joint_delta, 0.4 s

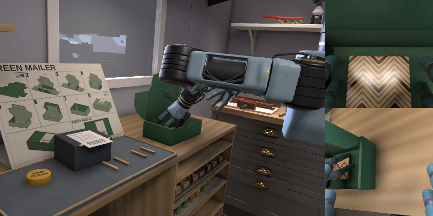R joints 83 86 -83 135 -104 48 -24, 469 -210 1020, 57 40 -71, -3 -86 -50, 112, tips 19 -66 131, 19 67 131, -19 66 131, -19 -66 131. L joints 94 19 -107 96 -122 68 -5, 552 14 919, 53 -3 -85, -5 -100 0, 99, tips 18 58 131, 19 -58 131, -19 -58 131, -19 58 131. Torso joints 691. Base. Camera 6 844 1226, 55 -80 -22, -81 -58 8

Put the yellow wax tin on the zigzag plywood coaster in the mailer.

R500500500501500500500500t500500500i500499499m500500500r500500500 L563530549550568564483501t500500500i500500500m500500500r500500500 B500500500
